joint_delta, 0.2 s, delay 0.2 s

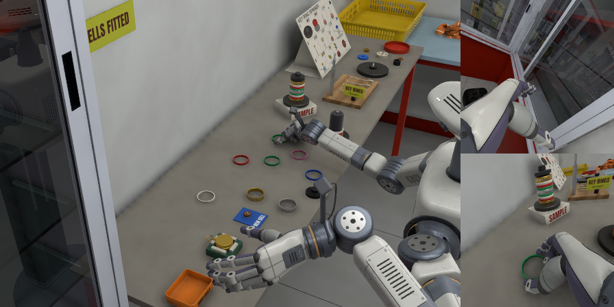R joints 36 30 -4 62 -7 -50 101, 736 -552 13, 75 5 -66, 8 -100 1, 38, tips 17 9 124, 15 79 125, 6 44 73, -10 40 65, -21 39 58. L joints 76 119 -38 142 -122 76 -34, 378 484 432, 95 -1 -31, -1 -100 0, 96, tips 15 12 123, 21 -106 124, 4 -106 125, -13 -107 122, -28 -104 102. Torso joints 669. Base. Camera 7 1139 1127, 41 -73 -54, -87 -49 -1

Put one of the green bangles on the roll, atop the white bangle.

R500499500498499501501485t498506500i500495500m500500496r500501497l500501497 L499498502500500502500500 B500500500
